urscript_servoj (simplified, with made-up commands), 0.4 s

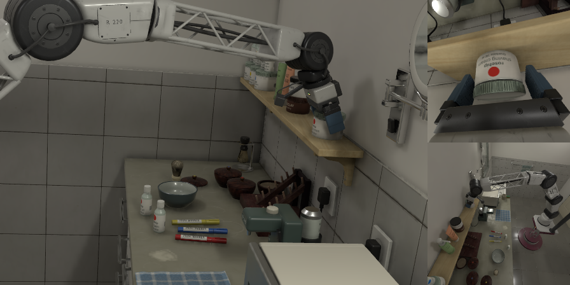R joints -18 30 10 58 -9 58 21, 1099 320 370, 42 -1 -91, 1 100 0, 94. Camera 546 -1101 713, 18 95 -27, 98 -16 9
servoj([-0.3111, 0.5306, 0.1664, 1.0175, -0.1590, 1.0174, 0.3734])
rq_move(0)

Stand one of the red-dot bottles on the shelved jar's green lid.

servoj([-0.3206, 0.4645, 0.1875, 1.0866, -0.1661, 0.9953, 0.3890])
